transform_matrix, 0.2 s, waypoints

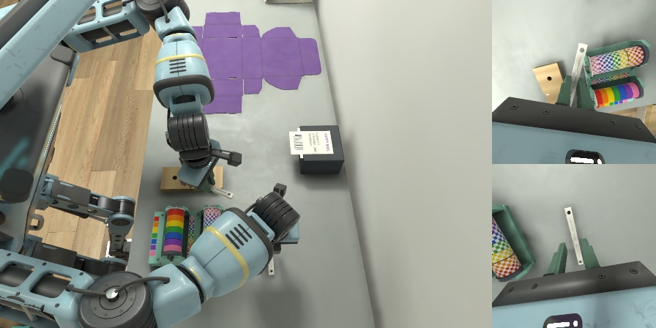R 627 -147 51, 0 10 -99, 100 1 0, 28. L 479 -21 111, 8 -4 -100, -44 -90 0, 12. Base. Camera 574 -431 882, 0 52 -85, 100 -1 -1
right matrix: -0.005 1.000 0.003 0.627 0.995 0.005 0.100 -0.147 0.100 0.004 -0.995 0.051; gripper: 0.028
left matrix: 0.893 -0.443 0.079 0.479 -0.441 -0.897 -0.037 -0.021 0.088 -0.002 -0.996 0.111; gripper: 0.012
base: 0.000 0.000 0.000

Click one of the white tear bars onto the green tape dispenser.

right matrix: -0.005 1.000 0.004 0.627 0.995 0.005 0.100 -0.148 0.100 0.004 -0.995 0.051
left matrix: 0.818 -0.570 0.072 0.467 -0.568 -0.822 -0.049 -0.030 0.087 -0.001 -0.996 0.118; gripper: 0.000
